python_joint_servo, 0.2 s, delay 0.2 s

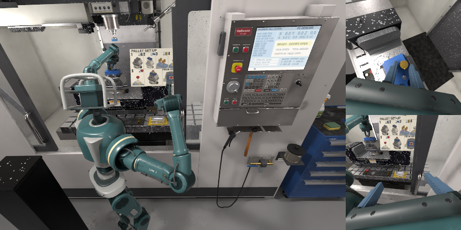R joints 104 77 -43 118 -53 72 -6, 334 -210 1453, 52 76 -40, 85 -50 17, 110. L joints -24 141 12 45 -78 98 71, 410 649 1418, -9 58 -81, 99 15 0, 30. Torso joints 491. Base. Camera -171 -826 1886, 55 63 -55, 74 -67 -3
right.servo_j([1.823, 1.346, -0.745, 2.056, -0.930, 1.258, -0.097])
right.gripper.move(0.110)
left.servo_j([-0.425, 2.469, 0.211, 0.782, -1.356, 1.709, 1.231])
left.gripper.move(0.030)
torso.move(0.491)
base.move(0.000, 0.000, 0.000)

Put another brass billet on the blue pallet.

right.servo_j([1.824, 1.346, -0.744, 2.059, -0.930, 1.258, -0.095])
left.servo_j([-0.335, 2.554, 0.245, 0.885, -1.318, 1.799, 1.280])
left.gripper.move(0.038)
